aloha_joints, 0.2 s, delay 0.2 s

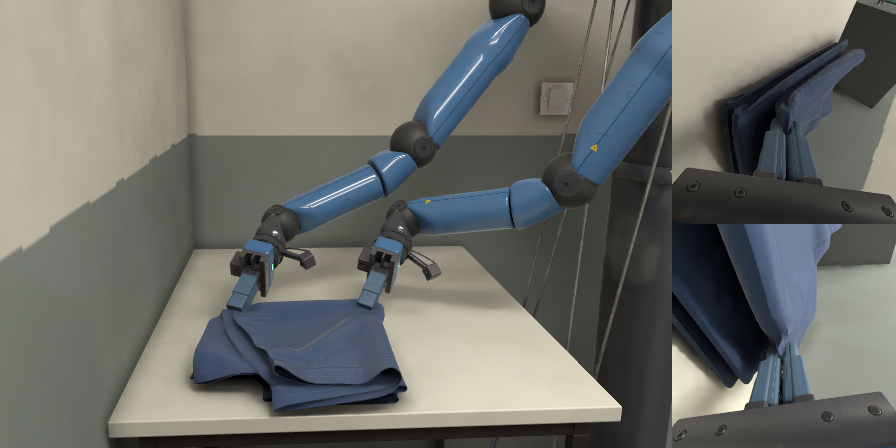R joints 7 33 37 71 -48 -14, 725 -133 64, 62 63 -47, 18 46 87, 7. L joints -53 23 55 -59 -85 27, 517 -49 64, 67 53 -52, 21 53 82, 7. Torso joints 737. Base. Camera 1064 936 466, -43 -87 -22, -90 44 1
[-0.927, 0.399, 0.966, -1.034, -1.485, 0.478, 0.07, 0.115, 0.569, 0.642, 1.233, -0.836, -0.251, 0.07, 0.737, 0.000, 0.000, 0.000]

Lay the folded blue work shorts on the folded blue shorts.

[-0.947, 0.417, 0.923, -1.037, -1.474, 0.511, 0.04, 0.134, 0.559, 0.643, 1.240, -0.842, -0.267, 0.05, 0.737, 0.000, 0.000, 0.000]
